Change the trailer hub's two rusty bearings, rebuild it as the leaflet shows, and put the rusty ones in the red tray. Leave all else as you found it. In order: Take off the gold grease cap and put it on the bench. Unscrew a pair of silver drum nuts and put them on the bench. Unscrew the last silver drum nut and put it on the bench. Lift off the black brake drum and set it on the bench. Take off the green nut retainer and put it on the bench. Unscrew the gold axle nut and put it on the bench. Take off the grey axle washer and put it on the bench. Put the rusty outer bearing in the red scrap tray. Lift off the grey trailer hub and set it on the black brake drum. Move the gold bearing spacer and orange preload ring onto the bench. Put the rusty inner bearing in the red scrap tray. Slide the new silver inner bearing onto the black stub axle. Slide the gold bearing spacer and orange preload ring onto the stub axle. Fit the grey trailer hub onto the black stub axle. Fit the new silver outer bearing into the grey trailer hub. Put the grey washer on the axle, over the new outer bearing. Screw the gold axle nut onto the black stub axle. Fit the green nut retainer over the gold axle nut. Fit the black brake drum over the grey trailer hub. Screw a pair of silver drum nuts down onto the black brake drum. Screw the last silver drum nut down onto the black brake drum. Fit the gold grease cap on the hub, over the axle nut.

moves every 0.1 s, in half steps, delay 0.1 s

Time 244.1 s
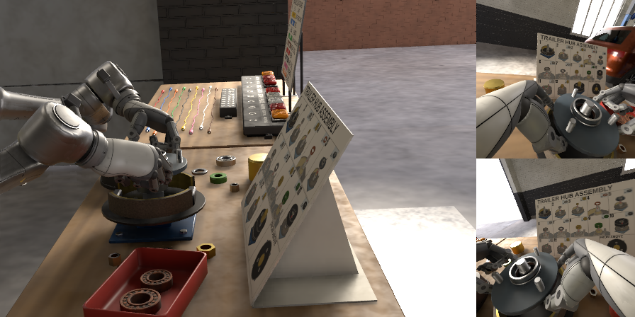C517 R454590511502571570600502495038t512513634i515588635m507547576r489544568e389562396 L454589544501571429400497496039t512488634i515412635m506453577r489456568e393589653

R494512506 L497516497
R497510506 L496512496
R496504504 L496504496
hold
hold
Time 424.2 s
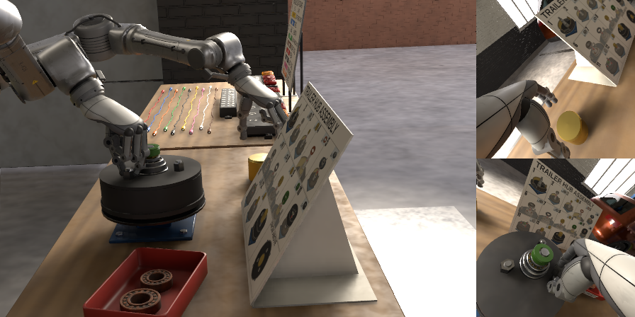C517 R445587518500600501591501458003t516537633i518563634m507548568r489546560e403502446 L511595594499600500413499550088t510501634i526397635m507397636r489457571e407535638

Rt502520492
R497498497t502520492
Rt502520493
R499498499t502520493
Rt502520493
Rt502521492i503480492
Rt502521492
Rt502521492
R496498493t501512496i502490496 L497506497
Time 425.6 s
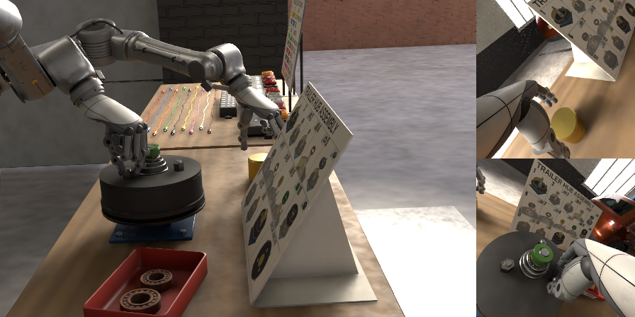C517 R445586518500600500591500459006t516535634i518565635m507548568r489546560e403502446 L511603594500600500414500550088t510501634i526397635m507397636r489457571e408539639

R497442489501496499500t500499500i500499499 L496528496t502490500i500510500m500509500
R501432476500486500500t499494500i500505500m500499503r500499503 L496514499t502489500i500511500m500510500
R506440448500468500500t498490501i499511501m500500505r500498506 L497502500500500500500t502489500i500511500m500511500
R512458409500448500500t498488501i499514501m500499508r500497507e441518367 Lt502489500i500501500m500511499
R514478375500436500500t498488501i500514501m500499507r500498507e425542338 Lt500501500i500498500m500508500
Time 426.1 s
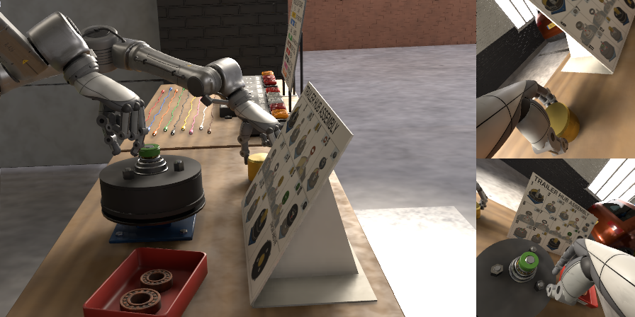C517 R445574512500600500595500468013t515529633i517570634m507548570r489545563e396498437 L511610593500600500414500551064t512489634i526409635m507409636r489457571e409543639

R515494362500434500500t498488500i500513500m500501504r500499505e414556341 L498496496t501485499i499507500m500506499r500500499
R515500362500438500500t498488500i500513500m500500504e407560360 Lt502467494i499517498m500514496r500500497
R515504365500442500500t498488500i500512500m500500503r500500502e405558385 Lt505451487i498524496m499520494
R515504371501446499500t498489500i500511500e411548413 Lt504454488m499521494r500500497
R514504384501452499500 Lt505453486i498525496m499523494r500500497
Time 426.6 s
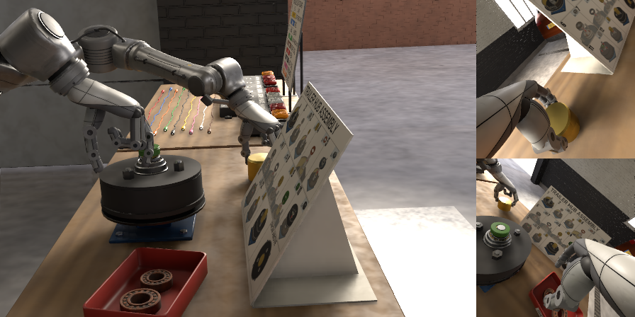C517 R450572479500600499597500523042t512511634i516592635m507547579r489543570e374510400 L511610593500600500414500551060t512487634i526411635m507411635r489457569e409543639

R510500402500462500500 Lt505453486r500500497
R507498429499478499500 Lt505453486r500500497
R504496455499490499500 Lt504453486r500499497
Lt504453486r500499497
Lt504453486r500499497
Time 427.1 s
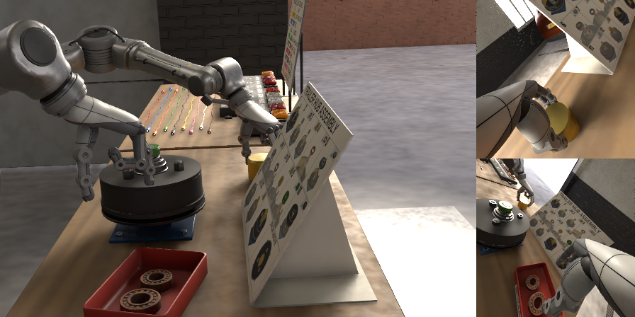C517 R453572457501600500587499549053t511504634i516598635m507547580r489543571e360517389 L511610593500600500414500551060t512487634i526411635m507411635r489456564e409543639

Lt504453486
Lt504453486r500499498
Lt504453486
Lt504453486r500498499
Lt504453486
Lt504453486
Lt504453486
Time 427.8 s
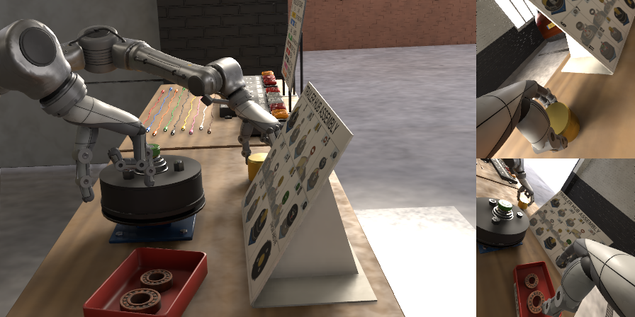C517 R453572456501600500587499549053t511504634i516598635m507547580r489543571e360517389 L511610593500600500414500551060t512487634i526411635m507411635r489453560e409543639

Lt504453486
Lt504453486
L497496500t504453486
L496474499t504453486e500486494
L493444496t504453486e497470494
L480410481500502500500t504453486e491454497
L464396460500506500500t504453486e486448500
L449392443500506500500t504453486e482444502
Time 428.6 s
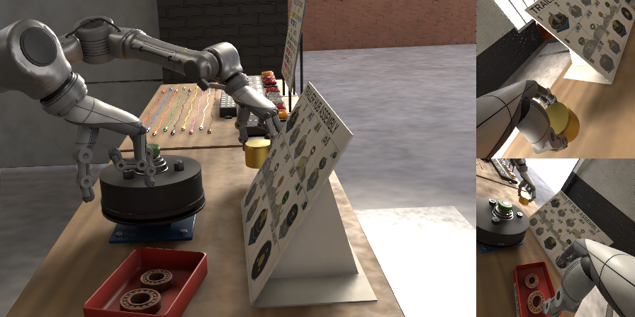C517 R453572456501600500587499549053t511504634i516598635m507547580r489543571e360517389 L509598591500600500414500551060t512487634i526411635m507411635r489453560e407537639

L437402429500506500500t504453486e480444501
R499498501 L429416421501506501500t504453486e480448498
L424426414500506503500t504453486e483450492
L418434412499506501500t504453486e486454489
L417440407499506501500t504453486
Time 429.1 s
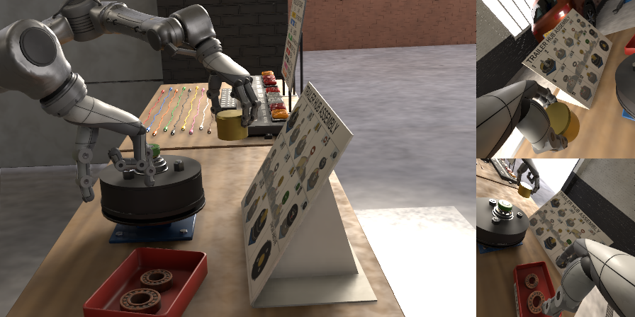C517 R453572456501600500587499549053t511504634i516598635m507547580r489543571e360517389 L492576572501600500417500556060t512487634i526411635m507411635r489453560e401522640

L416448406500506500500t504453486m500523494
L414452405499506501500t504453486
L413460403499508501500t504453486i497525496e499462472
L411466402500508503500t504453486
L414474405501506501500t504453486
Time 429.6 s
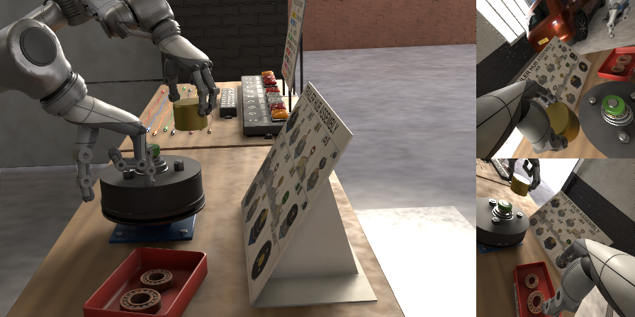C517 R453572456501600500587499549053t511504634i516598635m507547580r489543571e360517389 L471564547501600500420501560060t512487634i526411635m508411635r489453560e398512636

L420482410499506501500t504453486
L433496428t504453486
L449510446499504501500t504453486e509488470
L471524472t504453486
L486532489t504453486
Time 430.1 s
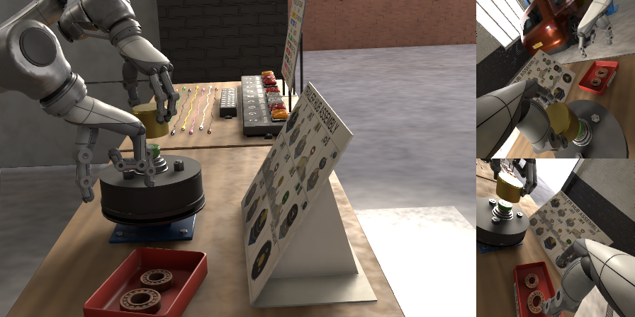C517 R453572456501600500587499549053t511504634i516598635m507547580r489543571e360517389 L454563528500600500422500563060t512487634i526411635m507411635r489453560e399505628

L496534502t504453486
L499532504t504453486
L499530501t504453486
L497528500t504453486
L496526502t504453486
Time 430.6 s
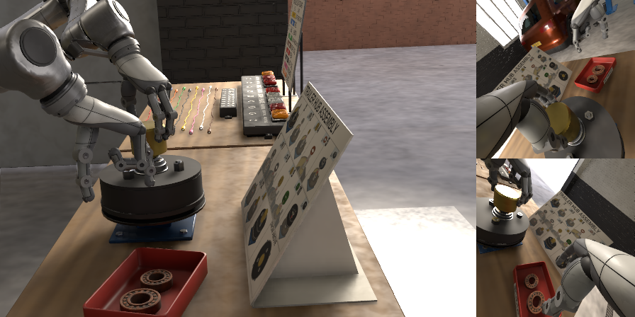C517 R453572456501600500587499549053t511504634i516598635m507547580r489543571e360517389 L454571528500600500423500563060t512487634i526411635m507411635r489453560e402508627

L497526503t504453486
L497526503t504453486
L499526501t504453486
L499522501t504453486
L499518501t504453486
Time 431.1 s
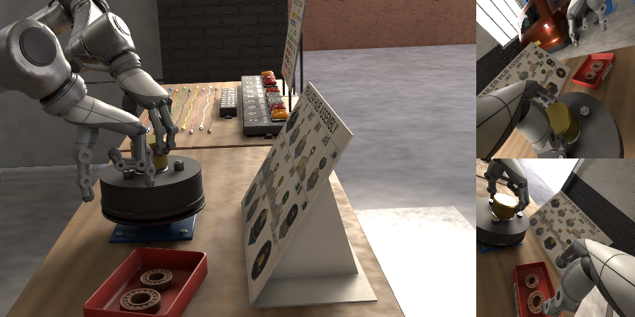C517 R453572456501600500587499549053t511504634i516598635m507547580r489543571e360517389 L454579528500600500423500563060t512487634i526411635m507411635r489453560e404513628

L499514501t504453486
L499518501t504453486
L499518501t504453486
Lt505453486i498525496
Lt505453486
Lt505453486
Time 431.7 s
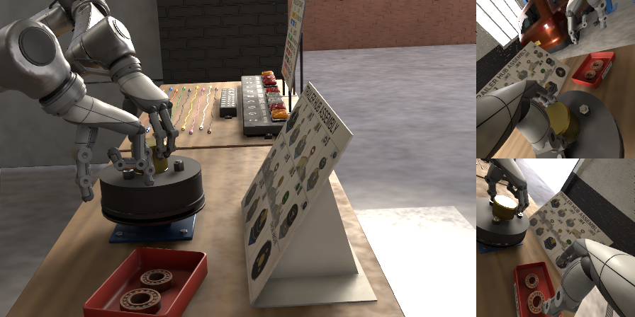C517 R453572457501600500587499549053t511504634i516598635m507547580r489543571e360517389 L454580528501600500423500563060t512487634i526411635m507412635r489453560e405514628

Lt505453486
L499508501t505453486e500498497
L497498500t505453486
L497494500t505453487
L497492500t505453487
L497490500t505453486
Lt505453486
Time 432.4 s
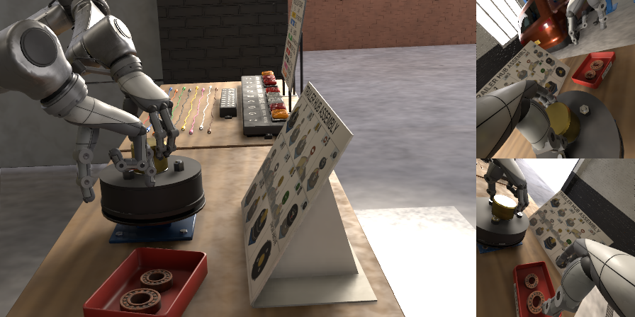C517 R453572456501600500587499549053t511504634i516598635m507547580r489543571e360517389 L454579528500600500422500563060t512487634i526411635m507412635r489453560e404513627

L497492500t505453486
Lt505453486
Lt505453486
Lt505453486
L496498502t505453486
Lt505453486
Lt505453486
Lt505453486
Lt505453486m499523493
Lt505453486
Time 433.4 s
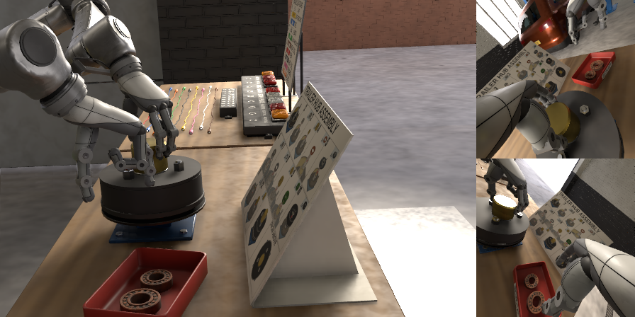C517 R453572456501600500587499549053t511504634i516598635m507547580r489543571e360517389 L454579528500600500423500563060t512487634i526411635m507411635r489453560e404513628

Lt505453486
Lt505453486
Lt505453486
L499496501t502475496i499513499m499512497
L497494500t500501500i500501500m500501500
L497492500500498500500i500499500m500499500
hold
Lt500499500i500499500m500499500
Lt500499500i500499500
Lt500503500i500495500m500495500
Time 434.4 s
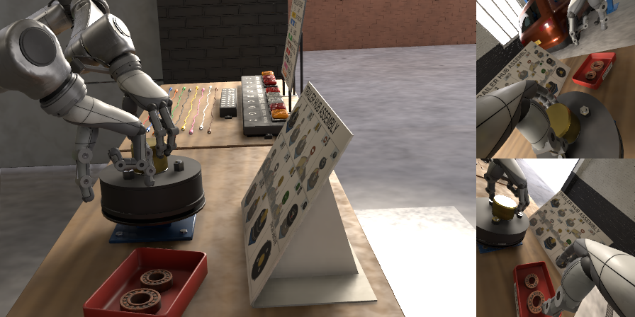C517 R453572456501600500587499549053t511504634i516598635m507547580r489543571e360517389 L454579528500600500422500563065t512490634i526409635m507409636r489453560e404512627

Lt499508499i500492500m500491499r500502505
L499486501t498510499i499490500m500489499r500503507
L499462501500502500500t499508500i499490500m500490500r500503507
L497442506t500501500i499496500m500497500r500501506
L498438514i500501500m500501501
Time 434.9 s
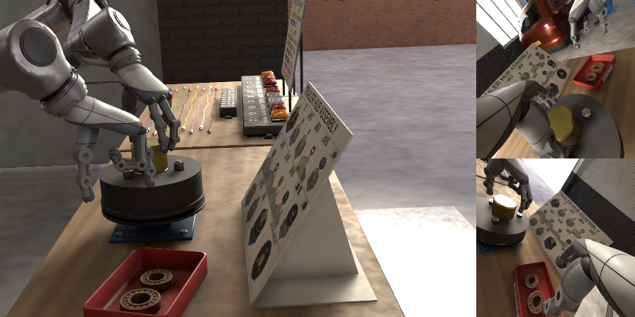C517 R453572456501600500587499549053t511504634i516598635m507547580r489543571e360517389 L454574528500600500422500563087t510500633i526396636m507397635r489456568e403511627

L498450540500496500500t500497500m500503500r500500503
L499470579499494499500i500503500m500503500e460494553
L499488612500492500500i500502500m500503500e447504576
L498502630500490500500i500502500m500502500e441516585
L498510633500490500500i500502500e439524585
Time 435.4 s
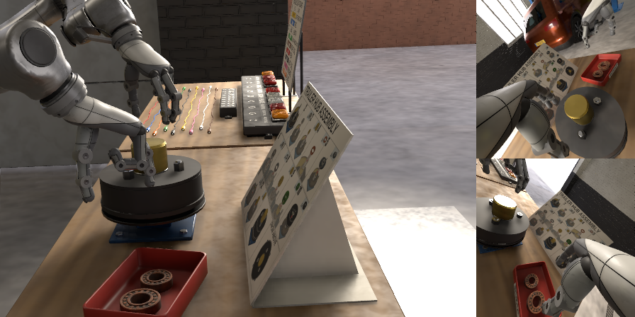C517 R453572456501600500587499549053t511504634i516598635m507547580r489543571e360517389 L454565545500600500420500560081t511497633i526400636m507401635r489457571e394507638

L499514634500492500500e434526581
L499516634501492501500
L498518633501492501500
L498516625503492500500
L500514613503494500500
